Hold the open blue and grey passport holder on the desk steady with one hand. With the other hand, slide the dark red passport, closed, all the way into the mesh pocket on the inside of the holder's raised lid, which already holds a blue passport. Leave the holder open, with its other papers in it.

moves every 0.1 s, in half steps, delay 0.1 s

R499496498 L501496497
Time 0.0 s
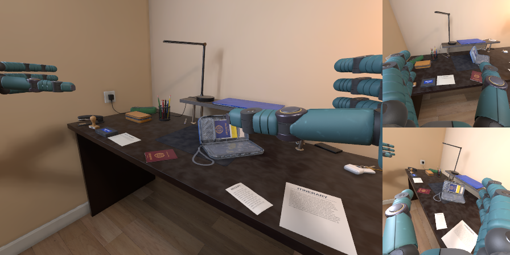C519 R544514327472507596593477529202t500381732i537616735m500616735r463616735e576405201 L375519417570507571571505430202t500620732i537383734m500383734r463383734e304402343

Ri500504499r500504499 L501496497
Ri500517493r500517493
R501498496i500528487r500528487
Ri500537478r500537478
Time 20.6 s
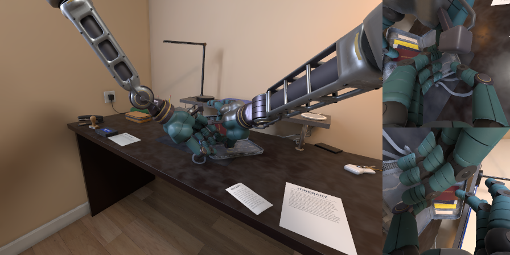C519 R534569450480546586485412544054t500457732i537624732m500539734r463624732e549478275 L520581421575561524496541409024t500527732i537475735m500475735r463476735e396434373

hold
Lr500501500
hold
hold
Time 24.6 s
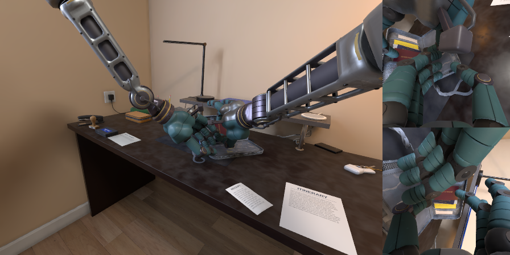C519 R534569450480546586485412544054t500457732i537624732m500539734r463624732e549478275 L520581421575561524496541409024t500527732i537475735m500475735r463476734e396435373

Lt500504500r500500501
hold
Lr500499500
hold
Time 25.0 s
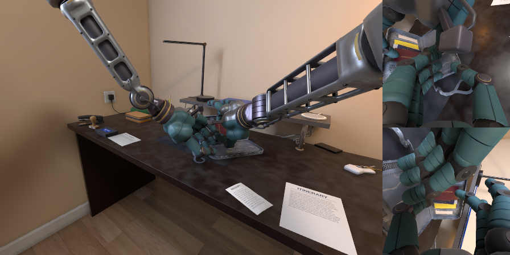C519 R534569450480546586485412544054t500457732i537624732m500539734r463624732e549478275 L520581421575561524496541409024t500528732i537475735m500475735r463476735e396434373

Lt500503501
hold
Lr500498500
Lt500503502
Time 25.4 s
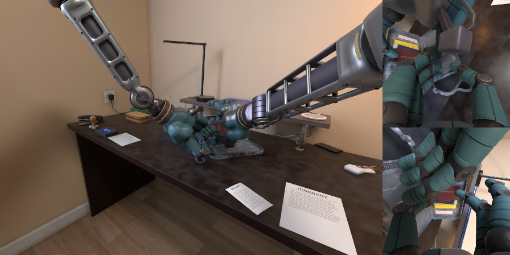C519 R534569450480546586485412544054t500457732i537624732m500539734r463624732e549478275 L520581421575561525496541409024t500528731i537475735m500475735r463476734e396434373

Lr500498501
Lt500501501i500501500m500501500r500500501
Lt500497499i500503499m500503499r500503500
Lt500495498
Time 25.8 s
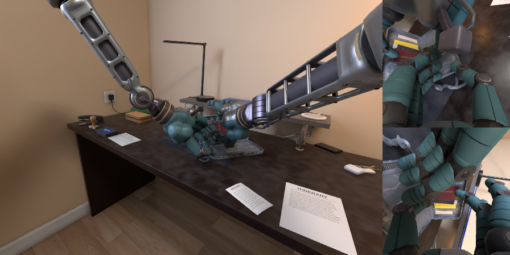C519 R534569450480546586485412544054t500457732i537624732m500539734r463624732e549478275 L520581421575561524496541409023t500527732i537475735m500475735r463475734e396434373

Lr500503499
Lt500499500i500501500m500501500r500501500
Lt500504502i500497501m500497501r500499501
Li500497501m500497501
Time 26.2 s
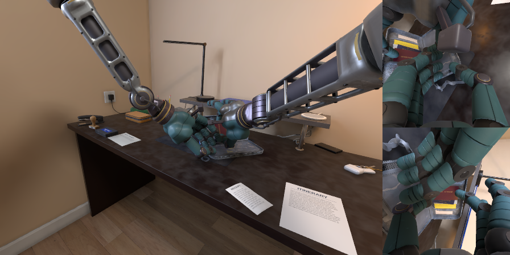C519 R534569450480546586485412544054t500457732i537624732m500539734r463624732e549478275 L520581421575561525496542409017t500523730i537478734m500478734r463476734e397434373

Lr500498501
hold
Rt500507498i500502500m500487496r500502500 Lt500503501
Rt500503499i500514494m500494498r500514494
Rt500496500i500529484m500504500r500529484 Lt500504501
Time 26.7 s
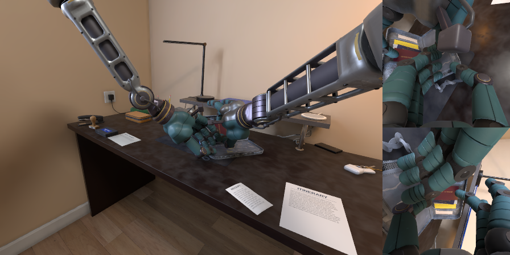C519 R534569450480546586485412544054t500457732i537626732m500539734r463626732e549478275 L520581421575561525496542409022t500525731i537475735m500475735r463476734e397434373

Rt500492500i500523486m500509500r500523486 Lr500498501
Rt500491500i500521485m500510500r500521485 Lt500505501
Rt500494500i500517487m500508500r500517487 L499504496498502501500r500497501
Rm500503500 Lt500505501
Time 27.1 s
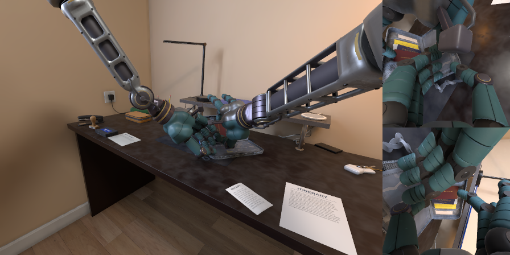C519 R534569450480546586485412544069t500450731i537654715m500548734r463654715e549478275 L520581421575561525496542409022t500526731i537475735m500475735r463476734e397434373

hold
R501496496
R503492490 L500504494t500505502
R506486481t500497500m500502500 L500500494r500496501
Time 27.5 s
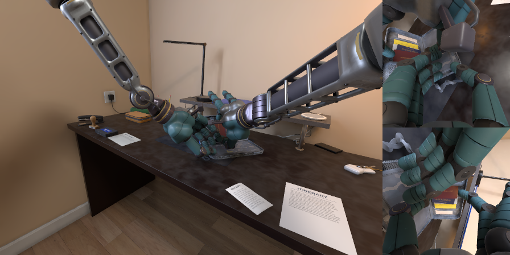C519 R534569450480547586485412544072t500449731i537664707m500549734r463664707e549478275 L520581422575562524495541409023t500527731i537475735m500475735r463476734e396435373

R510476467 L500488494
R515466457t500496500m500504500 L496470493t500508502i500497500m500497500r500493501
R524448447t500496500m500504500 L486444490t500507501r500497500e477468495
R531434443t500496500m500504500 L473424488t500502499i500496500m500496500e463448489
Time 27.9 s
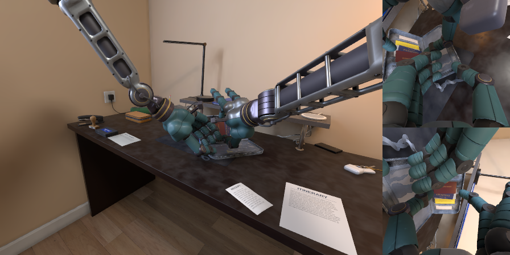C519 R537565443481547586485412544078t500446731i537664707m500552734r463664707e555474269 L519578421575562524495541409029t500532733i537474735m500474735r463471735e395432373

R538422443t500495500m500505500 L454416482t500500499i500496500m500496500r500499499e449440486
R540420449 L442418477t500500499i500496500m500496500e435438482
R541422459t500494500m500505500 L437426477t500503499i500496500m500496500r500496500e431448483
R535430467t500496500 L442442477i500497500m500497500r500497500e435460484
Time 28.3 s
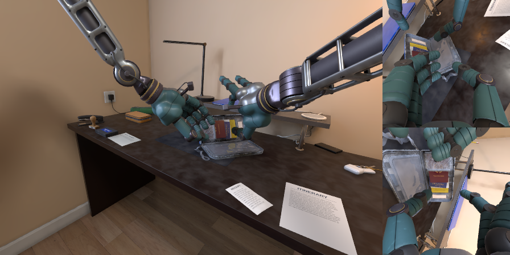C519 R545549432481546587485411544087t500441731i537664707m500556734r463664707e563461258 L508561418575562525496541409035t500533732i537470735m500470735r463470734e386417368

R528444478t500494500m500505500 L452458483t500505500i500495500m500495500r500495500e446478489
R522458484500498500500t500496500 L465472484t500503500i500497500m500497500r500497500e456492494
R514470491t500494500m500506500 L477482489t500505500i500494500m500494500r500495500e468500500
R508482493 L487488494i500496500m500496500r500496500e480506503
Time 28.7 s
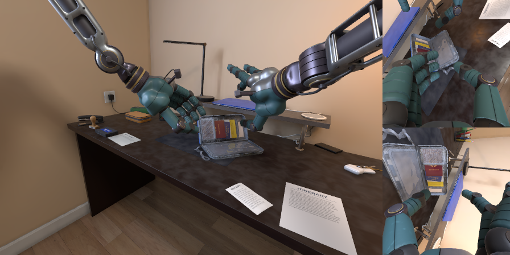C519 R551539428481546586485412544097t500436731i537664707m500561734r463664707e565450253 L499552415575562524496541409044t500538732i537465735m500465735r463465735e376407364

L494494496e489508504
Le496512506
hold
hold
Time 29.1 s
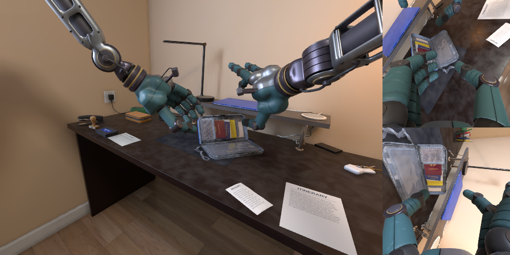C519 R551538427480547586485412544104t500433731i537664707m500565734r463664707e565448252 L498552415575562524495541409051t500541732i537462735m500462735r463462735e373407364

hold
hold
hold
hold
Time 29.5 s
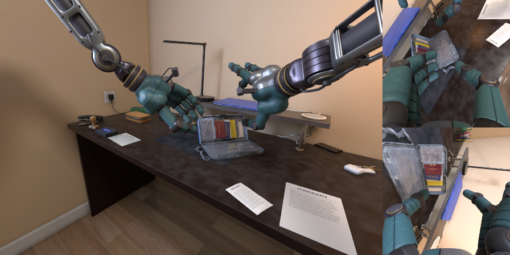C519 R551538427480546586485412544104t500433731i537664707m500565734r463664707e565448252 L498552415575562523495541409051t500541732i537462735m500462735r463462735e373407364

hold
hold
hold
hold
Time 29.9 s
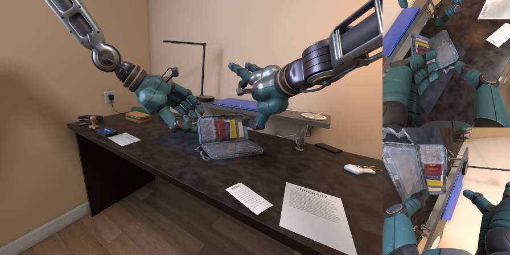C519 R551538427480546586485412544104t500433731i537664707m500565734r463664707e565448252 L498552415575562523495541409051t500541732i537462735m500462735r463462735e373407364

done
